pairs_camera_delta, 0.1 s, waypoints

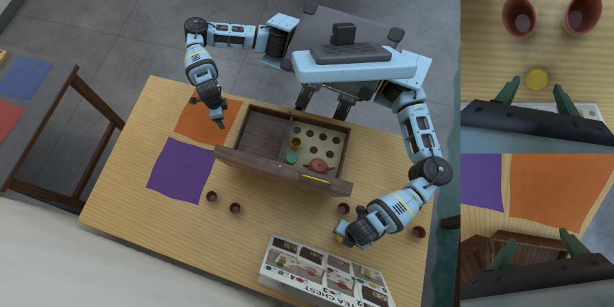R -38 -157 1233, 20 34 92, -10 -93 37, 87. L 434 315 1093, 10 35 93, 83 48 -27, 68. Base. Camera 1222, -11 -35 -93

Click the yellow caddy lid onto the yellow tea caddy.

R: position x=+1 y=+0 z=+0 | L: position x=+3 y=+7 z=+17 | base forward=+0 left=+0 turn_left=+0.0
